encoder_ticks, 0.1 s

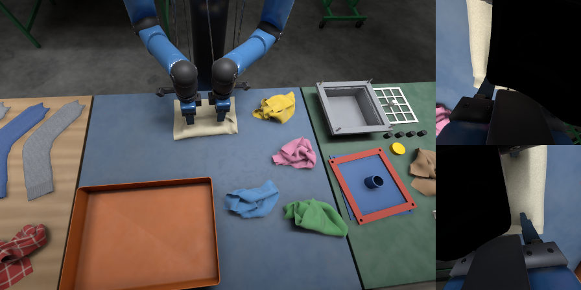R joints -31 -8 115 0 -107 -67, 337 -63 40, 0 0 -100, 99 13 0, 50. L joints -34 -10 117 0 -107 -48, 318 53 39, 0 0 -100, -99 -14 0, 50. Torso joints 706. Base. Camera 738 10 704, -39 5 -92, 0 100 6
1697,1952,3361,2046,832,1288,50,1658,1934,3376,2048,833,1504,50,706,0,0,2048

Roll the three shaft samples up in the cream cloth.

1687,1929,3378,2046,838,1299,50,1637,1915,3384,2049,843,1525,50,706,0,0,2048
